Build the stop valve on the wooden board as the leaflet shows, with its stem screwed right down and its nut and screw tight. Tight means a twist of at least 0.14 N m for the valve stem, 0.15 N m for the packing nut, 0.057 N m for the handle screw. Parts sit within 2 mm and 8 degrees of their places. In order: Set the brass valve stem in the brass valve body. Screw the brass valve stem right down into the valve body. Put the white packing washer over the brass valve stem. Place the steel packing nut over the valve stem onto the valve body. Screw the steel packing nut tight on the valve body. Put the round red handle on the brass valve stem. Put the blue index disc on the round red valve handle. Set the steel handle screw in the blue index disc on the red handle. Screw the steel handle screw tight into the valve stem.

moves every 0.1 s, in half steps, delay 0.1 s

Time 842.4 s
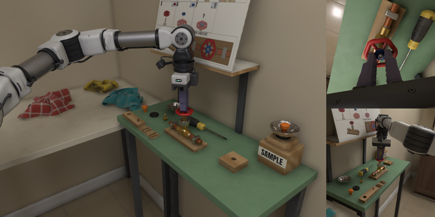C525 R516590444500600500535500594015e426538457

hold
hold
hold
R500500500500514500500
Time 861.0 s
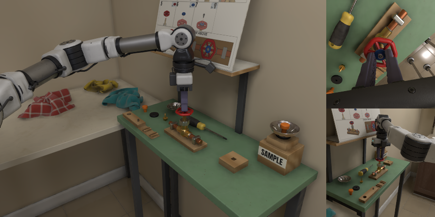C525 R516590444500600500495500400021e427545458

hold
hold
R500500500500496500500
R500500500500476500500
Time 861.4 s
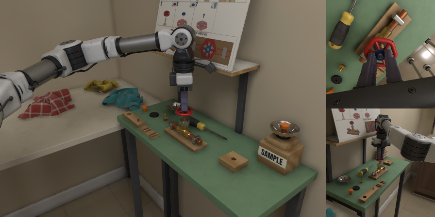C525 R516590444500600500495500400015e427545458

R500500500500450500500
R500500500500422500500e500500500
R500500500500400500500
R500500500499388502500
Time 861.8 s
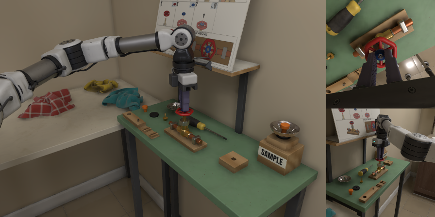C525 R516590444500600500535500406015e427545458

R500498500499386502500
R500500500500386500500
R500500500500386500500
R500500500498384499500
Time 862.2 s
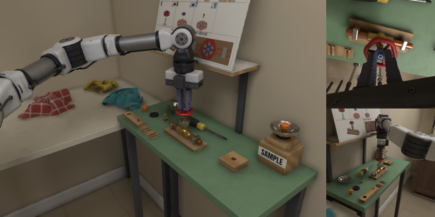C525 R516590444500600500591500459015e427543458

R500500500498384499500
R500500500499386502500
R500500500499386502500
R500500500500386500500
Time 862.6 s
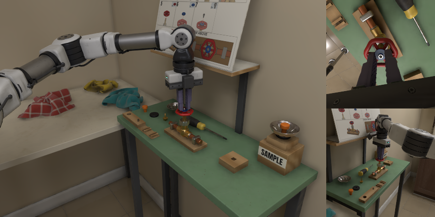C525 R516590444500600500593500538015e427541457

R498500499500390500500e497496500
R500500500500406500500
R500502500500428500500
R500500500500460500500
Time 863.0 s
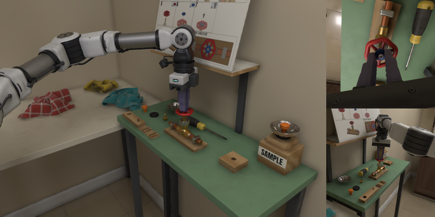C525 R516590444500600500546500589015e427539457

hold
hold
R500500500500500500500
hold
hold
R500500500500500500485
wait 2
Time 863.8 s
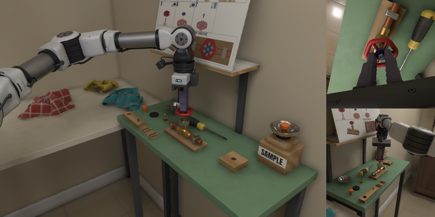C525 R516590444500600500535500594015e427539457

hold
hold
hold
R500500500500514500500
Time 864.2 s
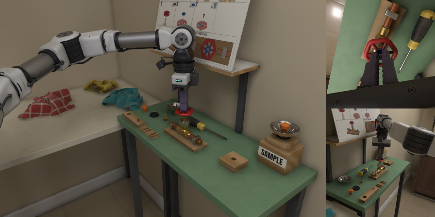C525 R516590444500600500535500594007e427539457

R500500500500536500500
R500500500500564500500
R500500500500592500500
R500500500500608500500
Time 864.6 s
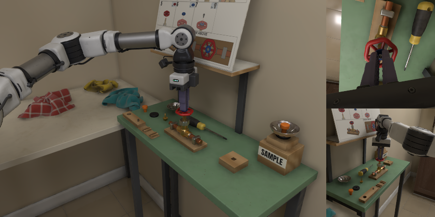C525 R516590444500600500556500583007e427539457

R500500500500614500500
R500500500500614500500
R500500500501614498500
R500500500501614498500
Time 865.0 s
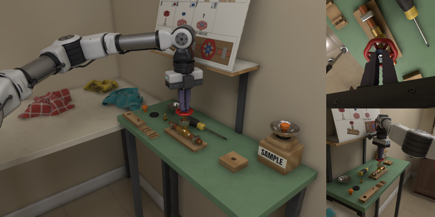C525 R516590444500600500598500521007e427542457

R500500500500614500500
R500500500500614500500
R500500500500614500500
R500500500501614498500
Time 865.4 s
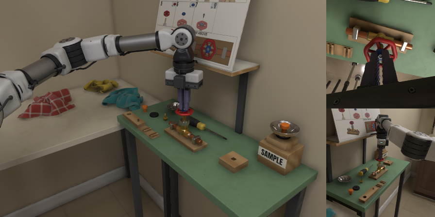C525 R516590444500600500583500444007e427544458

R500500500501614498500
R500500500501604498500
R500500500500584500500
R500500500500556500500
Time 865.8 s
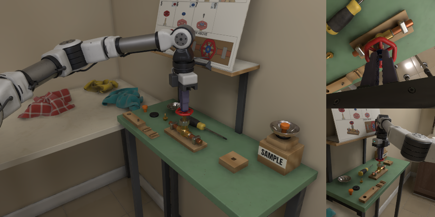C525 R516590444500600500520500402007e427545458

R500500500500528500500
hold
hold
R500500500500498500514
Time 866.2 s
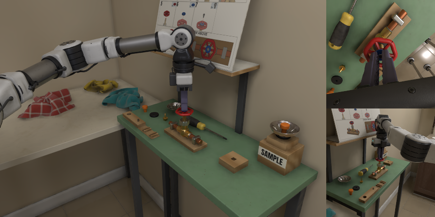C525 R516590444500600500495500400007e427546458

R500500500500498500508
hold
hold
R500500500500496500500
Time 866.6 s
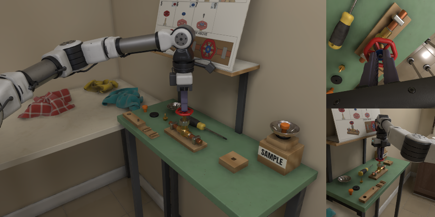C525 R516590444500600500495500400017e427546458

R500500500500476500500
R500500500500452500500
R500500500500422500500
R500500500499400502500
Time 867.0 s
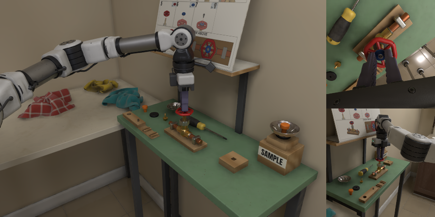C525 R516590444500600500511500401015e427545458

R500500500499388502500e501496498
R500500500499386502500
R500500500500384500500
R500500500500384500500
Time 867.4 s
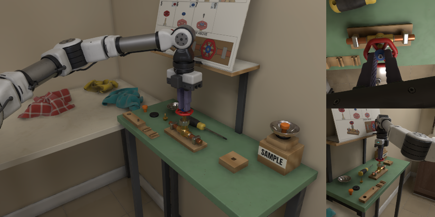C525 R516590444500600500575500434015e427544458

R498500499500386500500
R500500500499386502500
R500500500499386502500
R500500500500386500500e497496500
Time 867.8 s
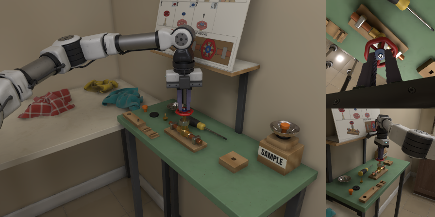C525 R516590444500600500600500508015e427542457

R500500500500386500500
R500500500498388499500
R500500500500406500500
R500500500500428500500
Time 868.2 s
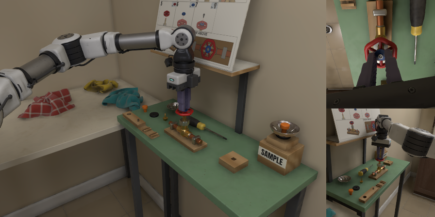C525 R516591444500600500564500577015e427540457

R500500500500460500500
hold
R500500500500498500500
hold
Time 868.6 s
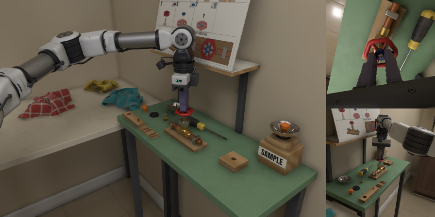C525 R516590444500600500535500594015e426539457

R500500500
R500500500500500500485
hold
hold
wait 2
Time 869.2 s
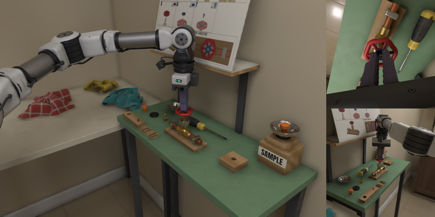C525 R516590444500600500534500594008e427539457

hold
R500500500500514500500
R500500500500536500500
R500500500500566500500
R500500500500592500500
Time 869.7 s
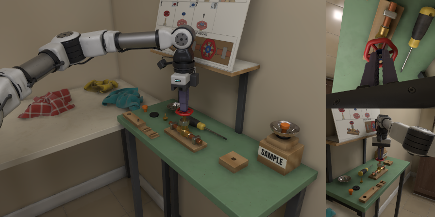C525 R516590444500600500545500590008e427539457

R500500500500608500500
R500500500501612498500
R500500500501614498500
R500500500500614500500
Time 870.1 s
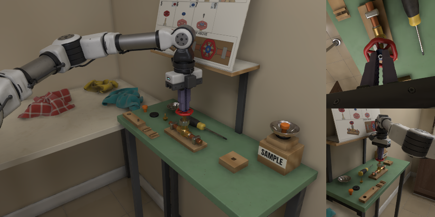C525 R516590444500600500592500540008e427541457

R500500500500614500500
R500500500500614500500
R500500500501614498500
R500500500501614498500
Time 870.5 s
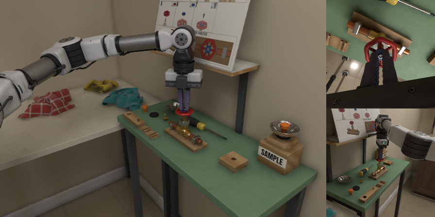C525 R516590444500600500593500462008e427543458

R500500500501616498500
R500500500500616500500
R500500500500604500500
R500500500500584500500
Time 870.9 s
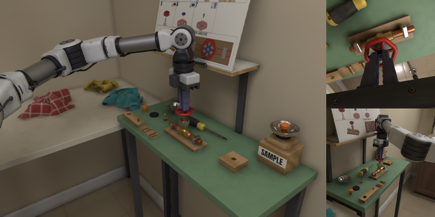C525 R516591444500600500537500407008e427545458

R500500500500556500500
R500500500500526500500
hold
hold
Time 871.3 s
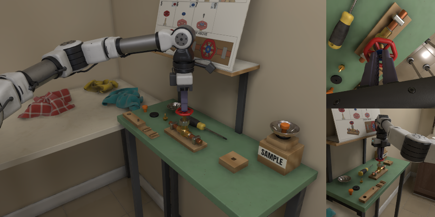C525 R516591444500600500495500400008e427546458

R500500500500500500514
R500500500500500500507
hold
hold
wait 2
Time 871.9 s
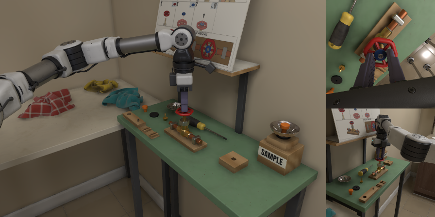C525 R516591444500600500495500400021e427546458

R500500500500496500500
R500500500500476500500
R500500500500450500500
R500500500500420500500
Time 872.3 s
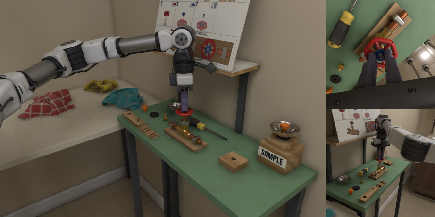C525 R516591444500600500501500400015e427546458

R500500500500400500500
R500500500500388500500e500498500
R500500500499386502500
R500500500499386502500
